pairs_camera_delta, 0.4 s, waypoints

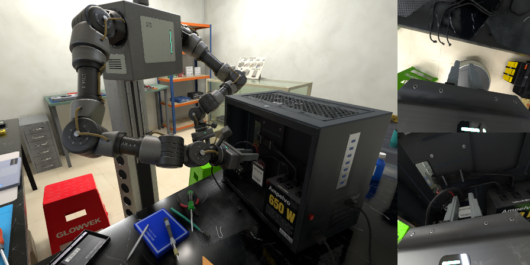R 178 74 691, 90 4 43, 40 32 -86, 23. L 46 106 1042, 26 96 6, -77 24 -59, 20. Base. Camera 1321, -2 -93 -36

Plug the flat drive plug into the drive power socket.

R: position x=-1 y=+1 z=-1 grip=-23 | L: position x=+0 y=+0 z=+0
